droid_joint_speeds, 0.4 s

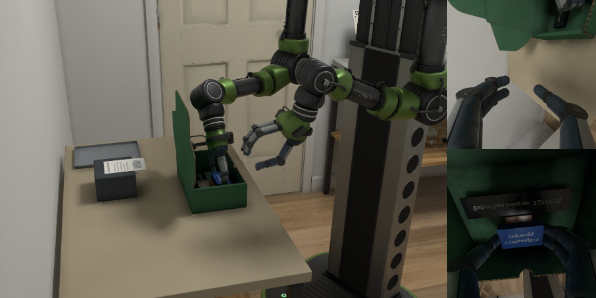R joints -3 -4 97 37 -81 117, 441 -133 41, -11 1 -99, -40 -91 3, 66, tips 0 -42 145, 12 41 146, -12 41 147. L joints -17 -10 124 2 -99 -7, 501 74 203, 75 -33 -57, -52 24 -82, 39, tips 0 29 146, 12 -27 147, -12 -27 147. Torso joints 718. Base. Camera 1262 920 754, -56 -71 -42, -79 62 0

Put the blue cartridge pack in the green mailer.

[0.06, -0.10, 0.31, 0.03, -0.10, -0.03, 0.39, 0.000, -0.026, 0.000, 0.000, 0.023, 0.000, 0.000, 0.022, 0.000, 0.00, 0.00, 0.00, 0.00, 0.00, 0.00, 0.53, 0.000, 0.007, 0.000, 0.000, -0.008, 0.000, 0.000, -0.008, 0.000, 0.000, 0.000, 0.000, 0.000]
